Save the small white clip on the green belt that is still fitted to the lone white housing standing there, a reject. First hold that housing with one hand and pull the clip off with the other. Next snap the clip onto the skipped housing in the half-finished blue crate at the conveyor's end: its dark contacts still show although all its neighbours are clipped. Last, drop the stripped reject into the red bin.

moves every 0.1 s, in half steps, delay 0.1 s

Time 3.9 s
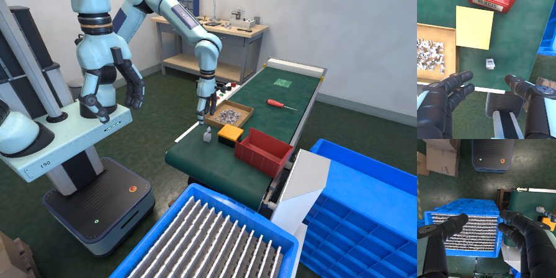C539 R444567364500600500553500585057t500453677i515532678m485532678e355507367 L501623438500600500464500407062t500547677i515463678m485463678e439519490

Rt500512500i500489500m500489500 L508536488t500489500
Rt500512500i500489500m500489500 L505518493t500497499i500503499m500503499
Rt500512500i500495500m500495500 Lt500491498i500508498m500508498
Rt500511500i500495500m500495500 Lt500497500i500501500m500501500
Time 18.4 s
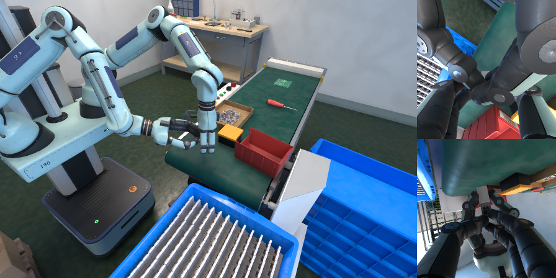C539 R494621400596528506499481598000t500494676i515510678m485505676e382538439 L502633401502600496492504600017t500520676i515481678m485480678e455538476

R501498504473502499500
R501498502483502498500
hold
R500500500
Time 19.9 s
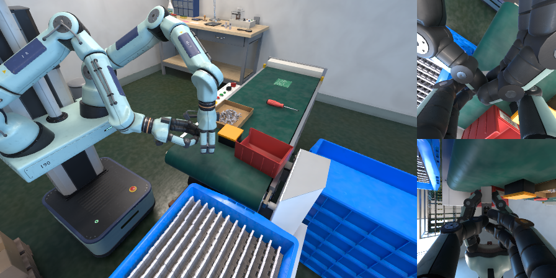C539 R494621400596528502500494600000t500493675i515510678m485507676e380542445 L502633401502600496492504600017t500520676i515481678m485480678e455538476

Rt500489502i500507501
Rt500495501
hold
hold
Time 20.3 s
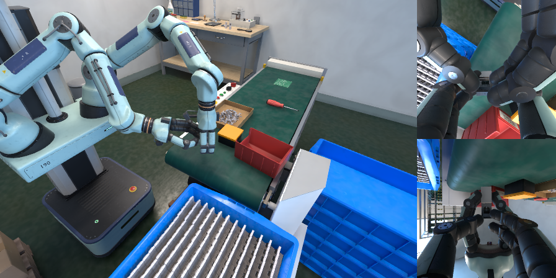C539 R494621400596528502500494600012t500482676i515516678m485516678e380542445 L502633401502600496492504600017t500520676i515481678m485480678e455538476

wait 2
R500498500506500508500
R502494499514500517500
R502490499517500520500
R500492497517498520500
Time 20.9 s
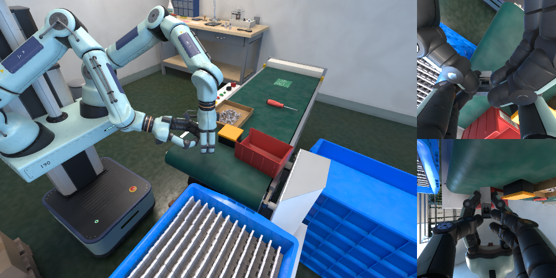C539 R494620400594534504501487599012t500482676i515517678m485516678e379535439 L502633401502600496492504600017t500520676i515481678m485480678e455538476

R500494497513498518500e495462457
R502496496509500514500
hold
hold
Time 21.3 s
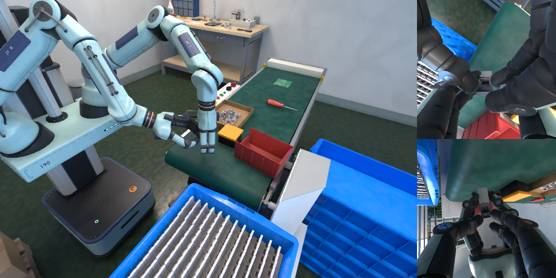C539 R494619400590544507502479598012t500482676i515517678m485516678e378529433 L502633401502600496492504600017t500520676i515481678m485480678e455538476

hold
hold
R500498500501500502500
R501498502
hold
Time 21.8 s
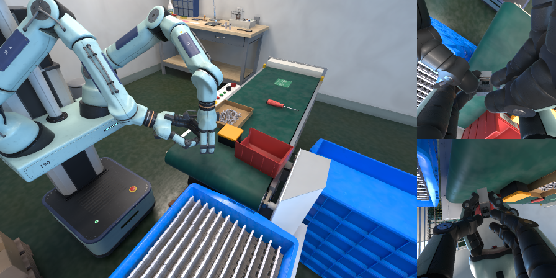C539 R494619400589545507503479598012t500482676i515517678m485516678e378529432 L502633401502600496492504600017t500520676i515481678m485480678e455538476

R500498500 Lt500479492i500519492m500520491
hold
R500500500502500499500
R500500500
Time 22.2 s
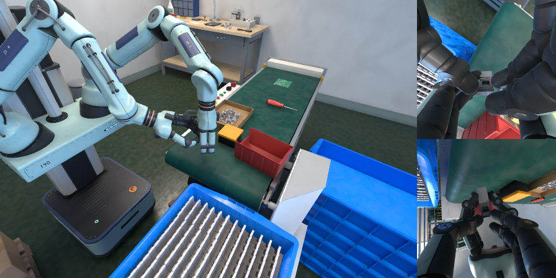C539 R494619400589545508503478598012t500482676i515517678m485516678e378529432 L502633401502600496492504600017t500521677i515481678m485481678e455538476

hold
hold
hold
R500500503494498499500
R499500506489498499500
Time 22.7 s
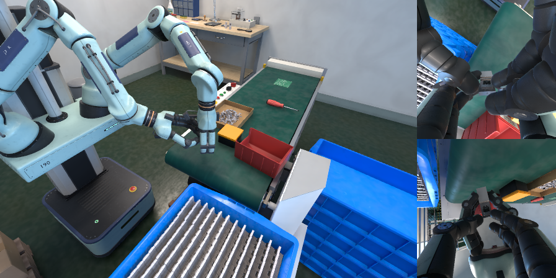C539 R494619400589544508502478598012t500482676i515517678m485516678e378529432 L502633401502600496492504600017t500521677i515481678m485481677e455538476

R499500506492498499500
hold
hold
R499502498499500498500
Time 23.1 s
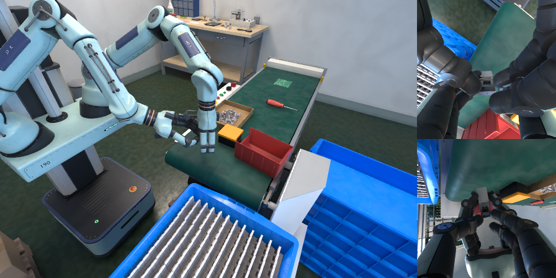C539 R494619401589544507501483599012t500482676i515517678m485516678e377530434 L502633401502600496492504600017t500521677i515481678m485481677e455538476

hold
R498502501499500498500
hold
hold
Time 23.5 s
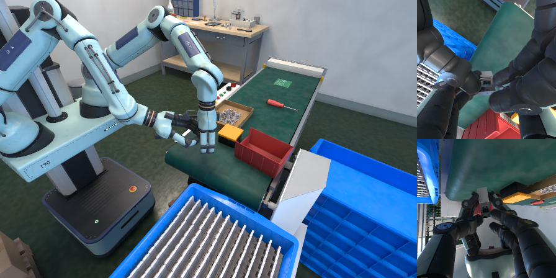C539 R494620401590543506501484599012t500482676i515517678m485516678e378531435 L502633401502600496492504600017t500521677i515481678m485481677e455538476

hold
Rt500502500i500498500m500499500
Rt500505500i500495500m500495500 Lt500478491i500518493m500518493
hold
Rt500505500i500495500m500495500
Rt500505500i500495500m500495500
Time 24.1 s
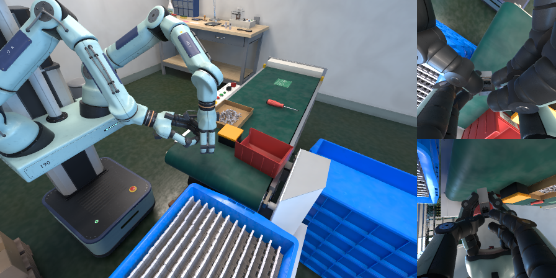C539 R494620401590543506501484599004t500486676i515512678m485513678e378531436 L502633401502600496492504600017t500521677i515481678m485481677e455538476

Rt500505500i500495500m500495500
Rt500501500i500498500m500499500
Rt500504498i500496498m500497498
Rt500507497i500494497m500495498
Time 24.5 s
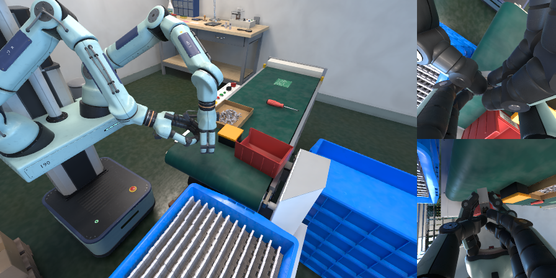C539 R494620401590543506501484599000t500490677i515509678m485509678e378531436 L502633401502600496492504600017t500521677i515481678m485481677e455538476

Rt500509496i500492497m500493498
Ri500492497
hold
R500498500t500505498i500496499m500497499
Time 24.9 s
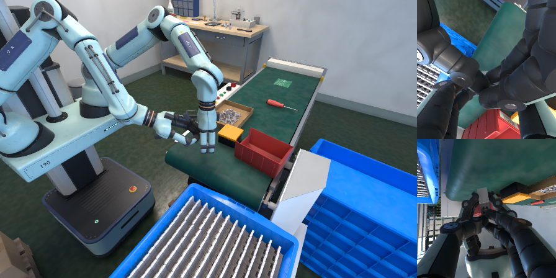C539 R494620401590543506501484599000t500493675i515505677m485505677e378531436 L502633401502600496492505600017t500521677i515481678m485481677e455538476

Rt500506497i500496498m500496498
hold
Rt500507497
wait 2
R497498500
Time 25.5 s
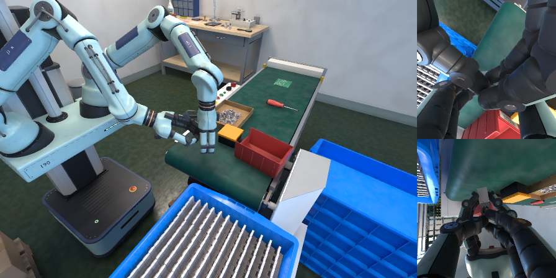C539 R494620401590543506501484599000t500493675i515505677m485505677e377531435 L502633401502600496492505600017t500521677i515481678m485481677e455538476

Rt500505498i500496499m500497499
R497500500t500504498i500497499m500498499
Rt500505498i500496499m500497499
Rt500506497i500496498
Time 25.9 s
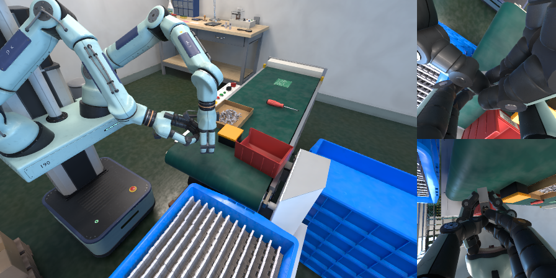C539 R494619401590543506501484599000t500493675i515505677m485505677e377530435 L502633401502600496492505600017t500521677i515481678m485481677e455538476

Rt500507497i500495498m500496498
R500500500500500497500t500506497
R497502500501500489500t500502499i500499499m500500499
R496506501502500480500t500494500i500506500m500506500 Lt500477490
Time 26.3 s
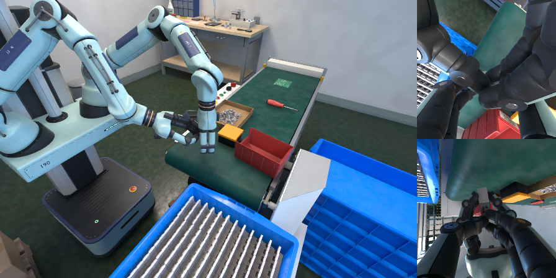C539 R494619401591542506501484599000t500493675i515505677m485505677e378532436 L502633401502600496492504600017t500521677i515481678m485481677e455538476

R496506501504498476500t500489501i500511501m500511501
R497506500502498477500
R499504498500500484500t500493501
Ri500503500
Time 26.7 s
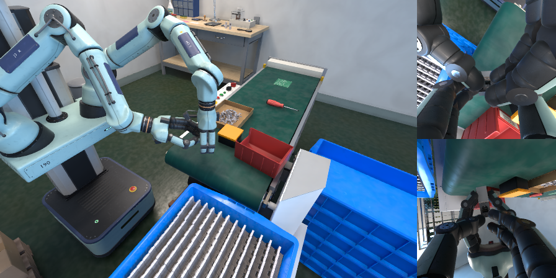C539 R493620401596528508497482598009t500484676i515515678m485515678e382538438 L502633401502600496492504600017t500521677i515481678m485481677e455538476

hold
R499500498
hold
R500500500
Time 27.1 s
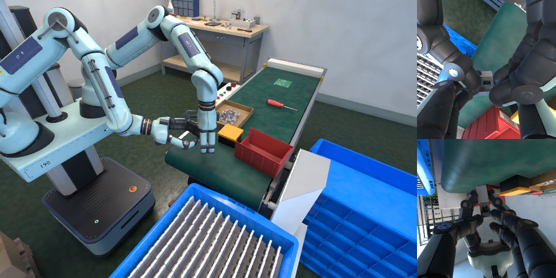C539 R493620401596526507497483598012t500482676i515516678m485516678e382538439 L502633401502600496492504600017t500521677i515481678m485481677e455538476

R503500500
hold
hold
R500500500
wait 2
R501500502
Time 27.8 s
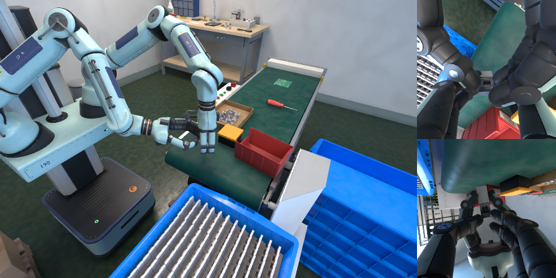C539 R493621401596526507497483598012t500482676i515517678m485516678e382538438 L502633401502600496492504600017t500521677i515481678m485481677e455538476

R501500502503500500500
R501500502
hold
hold
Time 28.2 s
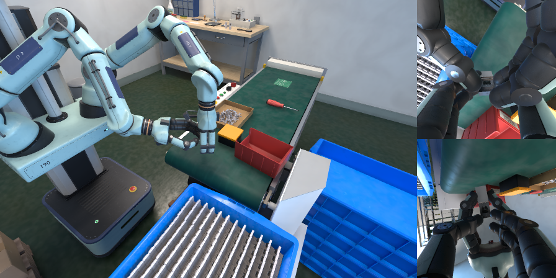C539 R494621401596526508497481598012t500482676i515517678m485516678e382538438 L502633401502600496492504600017t500521677i515481678m485481677e455538476

R499500498499498493500
R497502497498498486500
R497502497498498488500
hold
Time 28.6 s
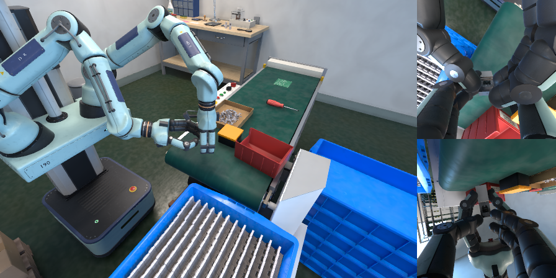C539 R493621401598520509495482598012t500482676i515517678m485516678e384541438 L502633401502600496492504600017t500521677i515481678m485481677e455538476

hold
hold
R500502500502502499500
R500502503
hold
